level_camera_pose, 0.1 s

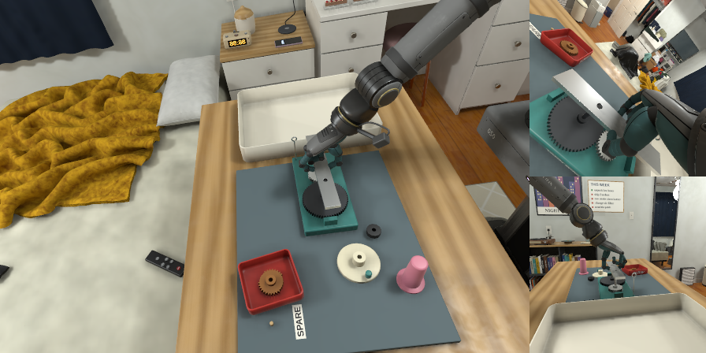R 52 538 476, 0 100 -1, -100 0 -8, 17, tips 13 18 91, 14 58 92, 5 38 53. Base. Camera 634, -10 75 66, 99 14 0
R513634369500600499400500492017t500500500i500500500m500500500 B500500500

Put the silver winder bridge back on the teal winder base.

R513636369499600498400499493002t500510496i502486494m500500501
